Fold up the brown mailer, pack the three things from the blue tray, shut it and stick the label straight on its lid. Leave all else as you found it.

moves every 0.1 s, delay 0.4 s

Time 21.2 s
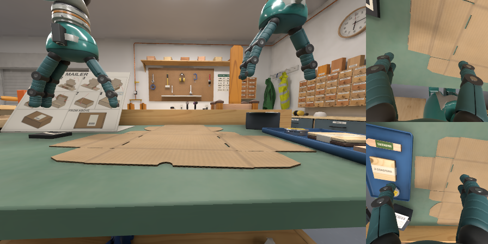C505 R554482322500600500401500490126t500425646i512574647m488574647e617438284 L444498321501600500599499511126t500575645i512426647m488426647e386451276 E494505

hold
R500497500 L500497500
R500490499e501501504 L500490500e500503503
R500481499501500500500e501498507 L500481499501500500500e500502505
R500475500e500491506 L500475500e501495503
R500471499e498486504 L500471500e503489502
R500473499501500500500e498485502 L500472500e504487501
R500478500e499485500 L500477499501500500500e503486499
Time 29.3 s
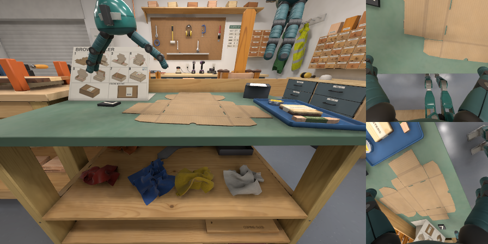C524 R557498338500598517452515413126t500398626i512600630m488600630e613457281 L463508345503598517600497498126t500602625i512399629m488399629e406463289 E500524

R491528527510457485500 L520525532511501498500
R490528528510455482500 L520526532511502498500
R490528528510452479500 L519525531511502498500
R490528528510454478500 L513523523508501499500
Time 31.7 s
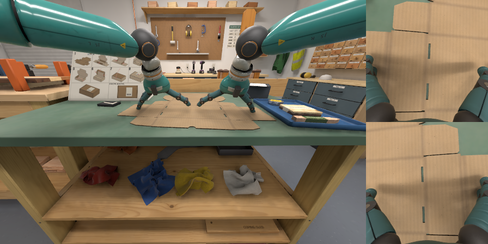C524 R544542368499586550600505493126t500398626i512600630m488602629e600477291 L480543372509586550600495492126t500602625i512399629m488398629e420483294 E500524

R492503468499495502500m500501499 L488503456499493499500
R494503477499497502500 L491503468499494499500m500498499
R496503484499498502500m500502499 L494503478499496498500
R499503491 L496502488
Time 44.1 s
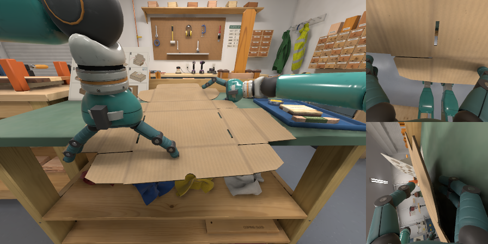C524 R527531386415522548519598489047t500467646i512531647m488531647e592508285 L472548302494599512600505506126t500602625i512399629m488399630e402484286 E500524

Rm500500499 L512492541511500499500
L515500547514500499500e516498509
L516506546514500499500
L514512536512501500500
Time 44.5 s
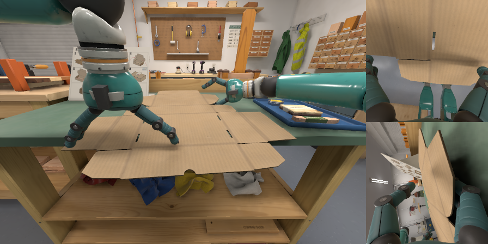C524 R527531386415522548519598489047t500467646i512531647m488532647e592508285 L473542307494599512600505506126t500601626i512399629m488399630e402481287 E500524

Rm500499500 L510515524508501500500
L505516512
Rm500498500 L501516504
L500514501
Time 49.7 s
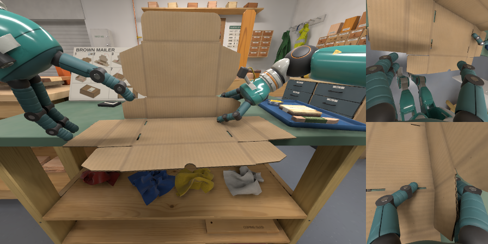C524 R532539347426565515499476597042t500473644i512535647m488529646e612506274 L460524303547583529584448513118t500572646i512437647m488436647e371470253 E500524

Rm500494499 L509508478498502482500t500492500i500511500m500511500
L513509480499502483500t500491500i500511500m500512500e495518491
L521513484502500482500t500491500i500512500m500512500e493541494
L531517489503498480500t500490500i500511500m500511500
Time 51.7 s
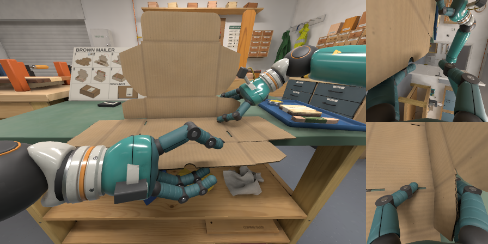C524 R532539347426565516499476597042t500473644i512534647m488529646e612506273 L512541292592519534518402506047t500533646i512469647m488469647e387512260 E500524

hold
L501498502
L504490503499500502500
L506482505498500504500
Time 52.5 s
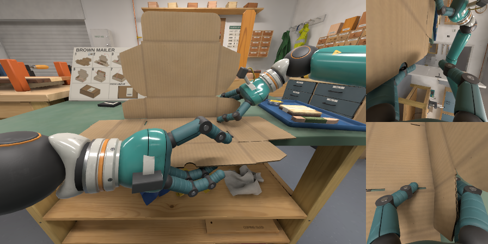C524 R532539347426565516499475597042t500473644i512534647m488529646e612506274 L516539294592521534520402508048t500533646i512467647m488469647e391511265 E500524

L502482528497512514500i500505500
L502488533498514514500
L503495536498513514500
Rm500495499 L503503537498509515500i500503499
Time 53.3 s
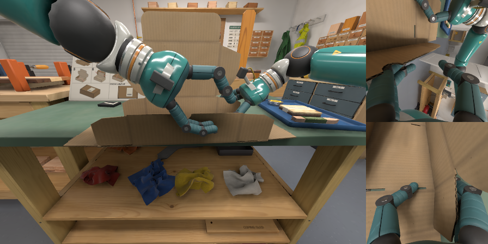C524 R532539347426565516499475597041t500473644i512534647m488529646e612506274 L518525311583555509554416507047t500533646i512468647m488469647e407455289 E500524

L502515514501500507500i500494502
Rt500498501i500494499m500494499 L502512512i500489503
Rm500495499 L502510512i500485504
Rt500496502i500495500 Li500482505
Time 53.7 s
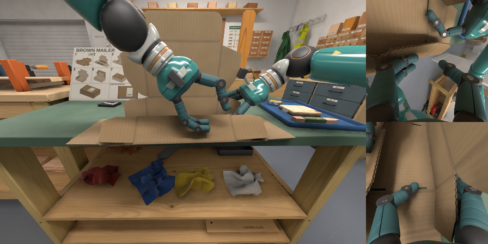C524 R532540348426565517499475597040t500476643i512535647m488531646e612506274 L518531320570571505571430507043t500533646i512477644m488469647e427440292 E500524

Li500480505
Li500477505
Li500475505
Li500472505
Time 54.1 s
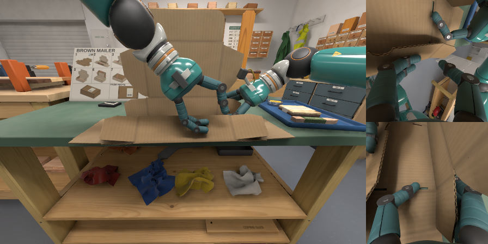C524 R533540348426565517500474597039t500477643i512535646m488532647e612507274 L518532321566575506575434507041t500533646i512480643m488469647e434436292 E500524

Li500470505
Rt500495502m500495500 Li500469505
Ri500495499 Li500467504
Li500466504
Rt500494502 Li500464503
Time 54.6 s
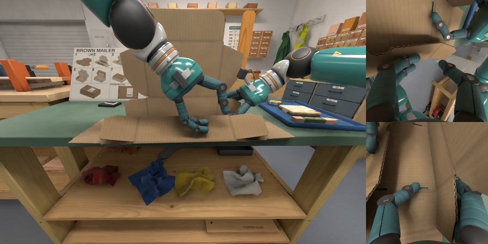C524 R533540348426565517500474597040t500477643i512536647m488532646e612507274 L518532321566575506575434507042t500533646i512479644m488469647e434436292 E500524

Li500463503
Li500462502
Rt500495502 Li500461502
L499508506500500496500i500460501
L498499501500500491500i500459500
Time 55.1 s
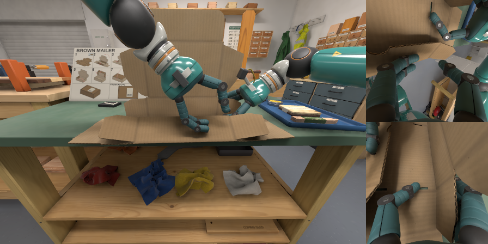C524 R532540348426565517500474597040t500477643i512536647m488532647e612507274 L519531321566575506574433507043t500533646i512476645m488469647e434436292 E500524

L496493492501501487500i500461499
L494489481501501484500i500465498
Ri500494500 L495489474501498483500i500475497
Rt500497501m500494499 L497493470501494484500i500489498
L499499471502491486500i500499500
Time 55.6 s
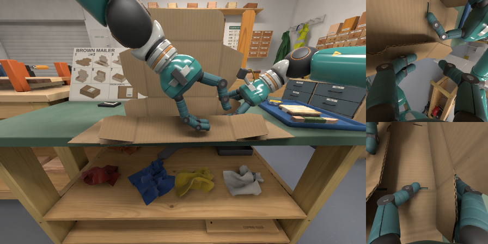C524 R532540347426565517499475597040t500477643i512536647m488532647e612507274 L519529321570571506571430507047t500533646i512469648m488469647e429438292 E500524

L499505475502491487500i500523501
Ri500494499 L499506483501493491500i500529501
Rt500498501i500493499m500494499 L499504493i500526500
Rt500498502 L500501499500499498500i500515499
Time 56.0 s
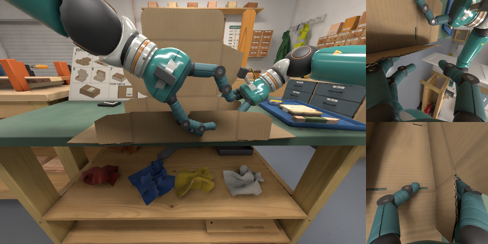C524 R532540347426565516499475597040t500476643i512535647m488532647e612506273 L518524310583554511554416507063t500533646i512437646m488469647e408452289 E500524

hold
L500502501
hold
hold
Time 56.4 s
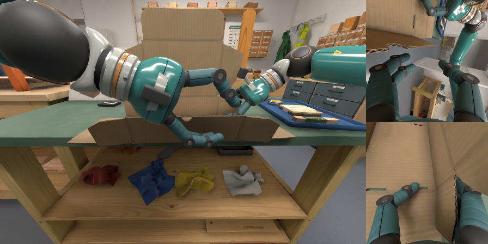C524 R532540347426565516499475597040t500476643i512535647m488531646e613506273 L518525302588543521542410510050t500533646i512462647m488469647e399470285 E500524

Ri500494499
Rt500497501 L500503502
Rt500497502m500495500
hold
hold
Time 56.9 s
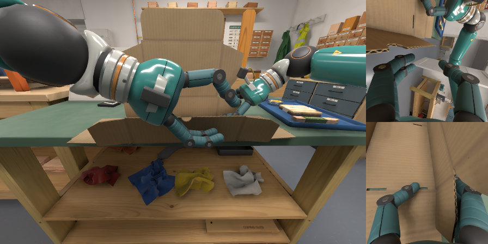C524 R532540347426565516499475597040t500476643i512535647m488531646e612506273 L518526302588542521541409510047t500533646i512468647m488469647e398472285 E500524

Rm500494499 L499498511499505504500
Rm500495499 L498495522499509507500
Ri500495499 L499494531499511510500
Rt500496502 L501500533498511512500
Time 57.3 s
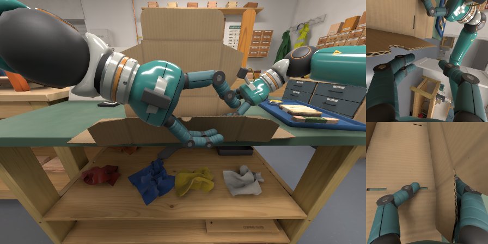C524 R532540347426565516499475597040t500476643i512535647m488531647e612506273 L518526302588542521541409510047t500533646i512468647m488469647e398472285 E500524

Rt500495502i500496500m500496500 L502506536498507515500
L503515535499504517500e553462510
L504524531500501517500e557473509
L504530525500500516500e554486508
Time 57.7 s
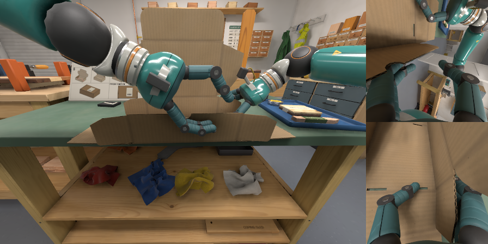C524 R532540347426565516499475597040t500477643i512535647m488531647e612506273 L517525311585552509552414505047t500533646i512468647m488469647e404458288 E500524

L502528520501499510500
Rt500493502 L502528516i500489503
L503524514i500481505
R500503505499500500500 L501503505499500500500i500475506
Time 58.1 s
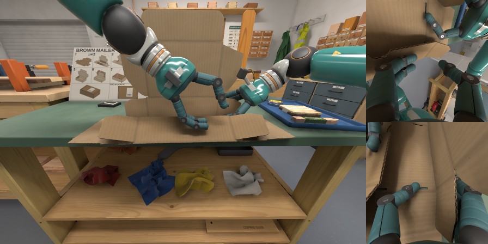C524 R533540348426566517499475597040t500477643i512536647m488532647e612507274 L518531322571570502570429504044t500533646i512475645m488469647e426442293 E500524

Li500470507
R501504503 Li500467506
L499508502i500468505
Li500466505
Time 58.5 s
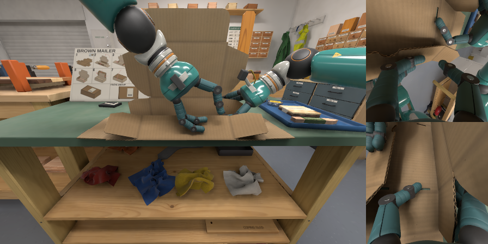C524 R534540348427566518500474596038t500481642i512537647m488535647e613507274 L517533325564576505576435506037t500533646i512489641m488469647e436437293 E500524

Rm500496499 Li500464504
R500507499t500494502 Li500462503
R499509499i500496499 Li500460502
R499512499 Li500459501
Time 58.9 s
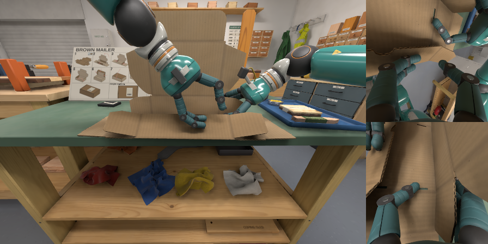C524 R534539349427566517500474597040t500476643i512536647m488532647e612506274 L517531325565576504576435506041t500533646i512480644m488469647e436435292 E500524

R500514499m500496499 Li500457501
R500515500t500494502i500495499m500495499 L496508500500504493500i500456500
Rt500495502i500493499m500494499 L494503498500508485500i500455500
Rt500496502m500493499 L492499491500507482500i500458498
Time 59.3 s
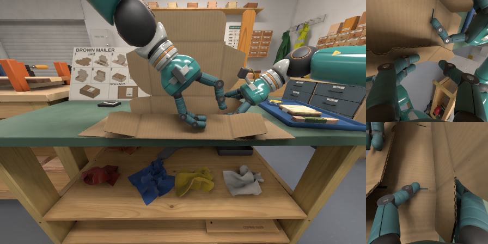C524 R533540349426565518500474597040t500477643i512536647m488532647e612506274 L518531325565576504575435506043t500533646i512477645m488469647e435435292 E500524

L491496484500503483500i500462497
R500514500i500493499 L493497477499497484500
L495500473499492485500i500482497
L496504474500491487500i500494499
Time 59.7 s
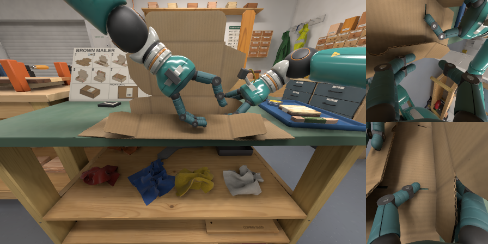C524 R533540349426565517500475597040t500478643i512537647m488533647e612507274 L517529323575566500566425500048t500533646i512466648m488469647e427441293 E500524

L496506478501491489500i500515502
L497506486500494493500i500529502
Li500529501
L501501500500500499500
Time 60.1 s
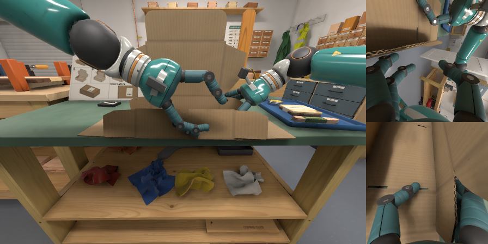C524 R534540349426565517500475597040t500477643i512536647m488532647e612506273 L515527313587549505549413503064t500533646i512435645m488469647e407456289 E500524

Li500510499
hold
L499501501
Rm500494499 L485502498500502500500
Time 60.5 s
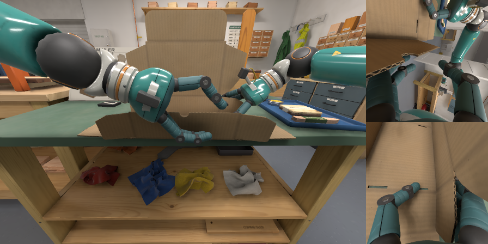C524 R534540349426565517500475597040t500477643i512536647m488532647e612506273 L514528308590542511542409505050t500533646i512462647m488469647e398470285 E500524

L468502495499505501500
Rt500496502 L454502493499507502500
L447502492500508503500e475473475
L443502493500508503500
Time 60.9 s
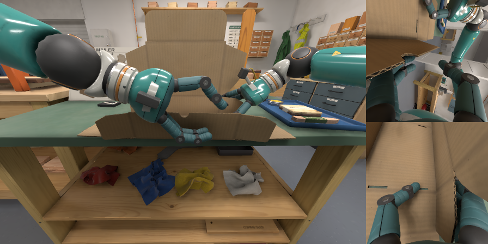C524 R533540349426565517500475597040t500477643i512536647m488532647e612506273 L514528307590542510542409505047t500533646i512468646m488469647e397471284 E500524

L443501496501507503500
L442502498502505503500
L441501501504503503500
L440500505507503504500e482489469
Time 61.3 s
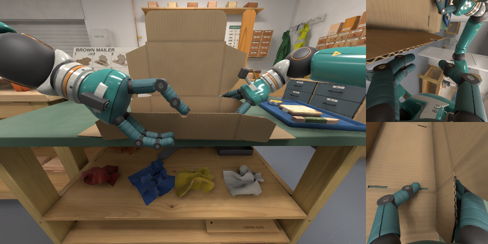C524 R534540349426565517500475597040t500477643i512536647m488532647e612507273 L494529303589545502545411501047t500533646i512468646m488469647e388463276 E500524

L440500508511505505500e485489470
L446500513519508507500e488493475
L452501519526511509500e491495480
L466503530531514509500e499499498
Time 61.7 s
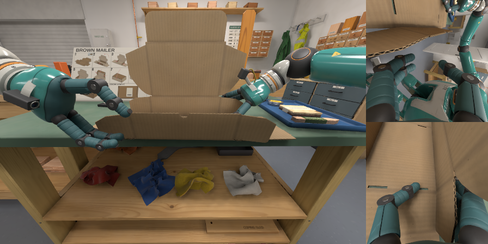C524 R533540349426565517500475597040t500477643i512536647m488532647e612506273 L468529302587549499548413494047t500533646i512468646m488469647e377457261 E500524

L480504543532518508500
L491505552532520507500
L496507555531520507500
L501507557530520507500
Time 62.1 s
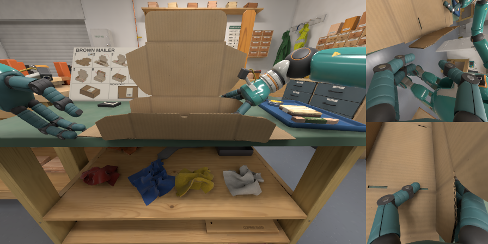C524 R534540349426565517500475597040t500477643i512536647m488532647e612507273 L445529307581558504555426461047t500533646i512468646m488469647e372454250 E500524

L506507557528520508500
L506508545522516506500
L504508531515511503500e512521517
L503507523511508501500e507527510
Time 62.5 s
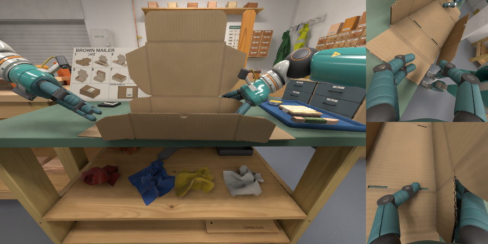C524 R533540349426565517500475597040t500477643i512536647m488532647e612507273 L441532329576564509543461419047t500533646i512468646m488469647e376457260 E500524

L503507521510508501500e506536507
L502506521510507501500e507542505
L501508516507505500500e508537504
L502504511504503499500e507525503
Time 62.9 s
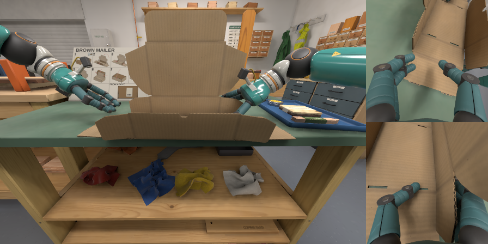C524 R533540349426565517500475597040t500477643i512536647m488532647e612506273 L443534346573567511525489404047t500533646i512468646m488469647e384466272 E500524

L504503508502502500500e507518503
L504504507502502500500e507518503
L504503507503502499500e508520503
L504504507502502499500e510520503
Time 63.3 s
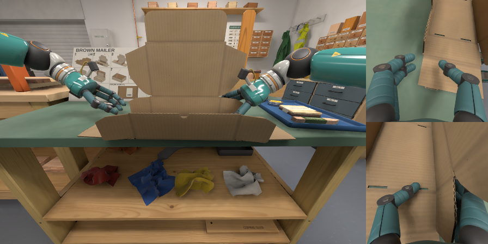C524 R533540349426565517500475597040t500477643i512536647m488532647e612507273 L444537353574566512515501401047t500533646i512468646m488469647e387482275 E500524

L504503507502502500500e513520504
L508500509504504500500e520527506
L509498510505505500500e528534507
L502506507502502500500e532539505
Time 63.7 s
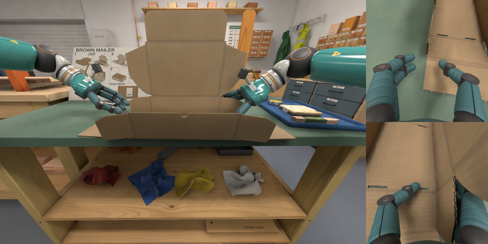C524 R533540349426565517500475597040t500477643i512536647m488532647e612506273 L445538356575565512512504401047t500533646i512468646m488469647e391490276 E500524

L504511502499498499500e526533500
L519511498498498500500e517524497
L528504492e506518493
L524502483500499502500
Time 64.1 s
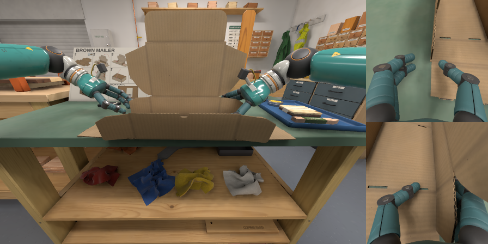C524 R533540349426565517500475597039t500477643i512536647m488532647e612507273 L448538359576565510505510401047t500533646i512468646m488469647e399501279 E500524

L515501475502498507500
L508500468504496514500
L509499465507494520500
L519499467511492522500t500503500e484504482
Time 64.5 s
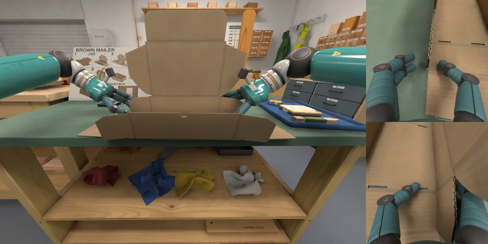C524 R533540349426565517500475597039t500477643i512536647m488532647e612506273 L455541357576565511507508401047t500533646i512468646m488468647e407512278 E500524

L530500474513491521500e498506493
L540501483515492516500t500507501i500504500e511508502
Rm500493499 L543502495515493512500t500509502i500504500e521509510
Rt500497502i500492499 L543503508514494509500t500511503i500504500e528507516
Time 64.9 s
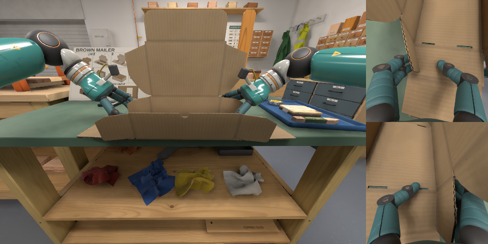C524 R534540349426565517500475597039t500477643i512536647m488532647e612506273 L461540343558579522512518402045t500528645i512466647m488468647e398517268 E500524

Rt500498502m500492499 L536504518511496507500i500503500e530505518
L526505523509497506500t500512503
Rt500497502 L516507521506498505500t500512502
Rm500492499 L508508514t500512502i500498500
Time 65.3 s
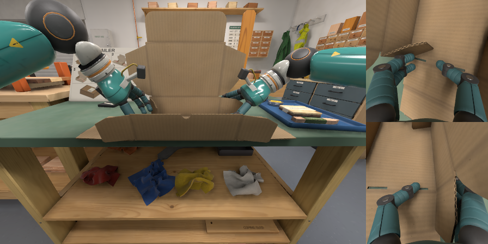C524 R534540349426565516499475597040t500477643i512536647m488532647e612506274 L476539338536582545517542411042t500527644i512468647m488468647e401520268 E500524

Rt500498501i500489499m500491498 L498505504500501501500t500513502i500496500
Rt500501501i500487499m500489498 L485498494497502500500i500495500
Ri500486498 L475484489491499500500t500513502i500494500
Rt500502501m500489498 L471466490483494498500i500495500
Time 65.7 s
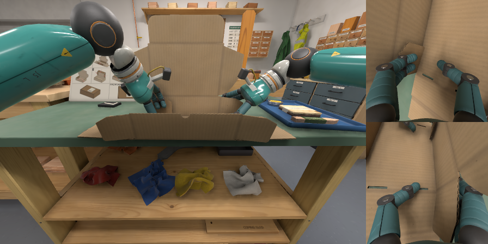C524 R534540349426565517500475597041t500477643i512539647m488533647e612506274 L484537346528579555517553417042t500530644i512473646m488469647e411520275 E500524

Rt500500501i500490498m500491498 L472458491479487496500t500497500i500496500
Rt500498502i500493499m500493499 L472465486477479495500t500492499i500498500e492470513
Rt500496502i500494499m500494499 L470478479479472495500t500491499i500501500e479468504
Rt500495502i500495499m500495499 L469488472483466495500e466465494
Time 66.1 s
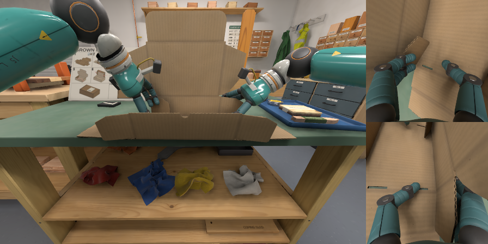C524 R534540349426565517500475597039t500477643i512536647m488532647e612506273 L479534342528582550517548414053t500540646i512470646m488469647e407517274 E500524

Rt500494502i500496499m500496499 L469497467486461495500e459464485
Rt500493503i500496500 L471505464487459495500e460470479
Rm500497500 L474513461488459492500e466488472
Rt500494503m500496500 L477523458488458487500
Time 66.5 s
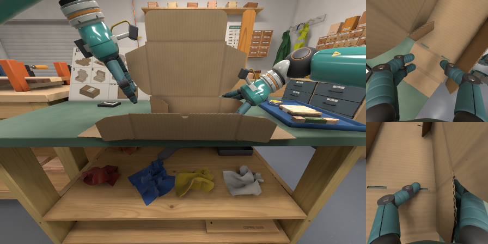C524 R534540349426565517500475597038t500478643i512535647m488531647e612506273 L465520334522593530551515415050t500535646i512467646m488469647e402505279 E500524

Rt500494502m500495499 L482531460491461485500
Rm500495499 L489538469497469489500
L497540484503479495500
L504540502506489500500
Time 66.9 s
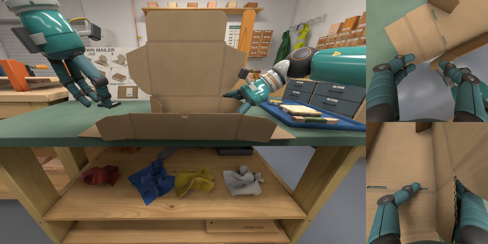C524 R534540349426565517500475597039t500478643i512536647m488532647e612506273 L453523317516596524591495458048t500533646i512468646m488469647e385494270 E500524

Rt500495502i500494499m500494499 L505531518505496501500
Rt500496502i500493499 L499514530
L498499536498501499500
Rt500497502 L504492536495501498500
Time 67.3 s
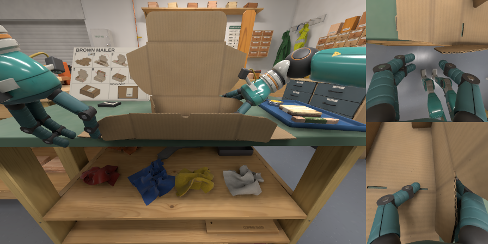C524 R534540349426565517500475597039t500478642i512536647m488532647e612506273 L450538305518594530598482497048t500533646i512468646m488469647e377502253 E500524

L513486543494502497500i500500502
R500503505499500500500t500496502m500493499 L500502504500500500500 B500500500
L497505503504501501500 B500500500
R500504505 Li500507501
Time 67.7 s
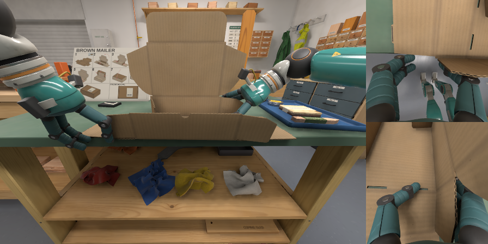C524 R534540349426565518500474597039t500478642i512536647m488532647e612507274 L450544314518595528598482499048t500533646i512468645m488469647e380506256 E500524

Rt500500501i500494500m500496500 Li500506501
L500502504i500505501
hold
Rt500499500i500496499m500499499
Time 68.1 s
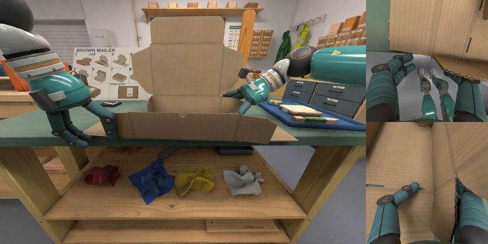C524 R534540349426565516500475597039t500475644i512533647m488527646e612506274 L451543314517596523598482505049t500534646i512466647m488469647e383506260 E500524

Li500504500
R499506502t500498501i500497499 L501500504
R500508502t500497501m500501500 L500496501
R500511502i500498500 L500492497502503502500
